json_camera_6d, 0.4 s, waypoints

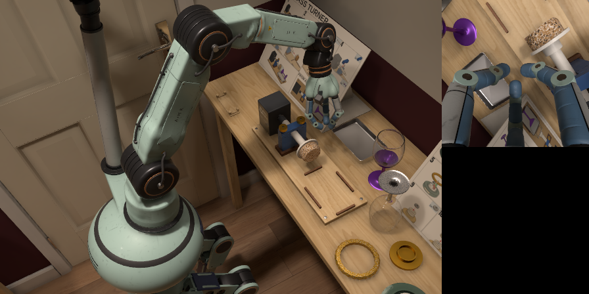R 297 -68 1272, 20 86 47, -69 -22 70, 17, tips 0 -17 147, 14 8 146, -14 9 146. Base. Camera 1101, -13 -64 -75
{"arm": {"position": [0.297, -0.068, 1.272], "rotation": [-0.700, 0.461, -0.546, -0.685, -0.217, 0.695], "gripper": 0.017, "thumb": [0.000, -0.017, 0.147], "index": [0.014, 0.008, 0.146], "middle": [-0.014, 0.009, 0.146]}, "base": [0.000, 0.000, 0.000]}

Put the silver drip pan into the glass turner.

{"arm": {"position": [0.370, -0.051, 1.341], "rotation": [-0.608, 0.532, -0.589, -0.747, -0.132, 0.652], "gripper": 0.018, "thumb": [0.000, -0.017, 0.147], "index": [0.015, 0.008, 0.147], "middle": [-0.015, 0.009, 0.147]}, "base": [0.000, 0.000, 0.000]}
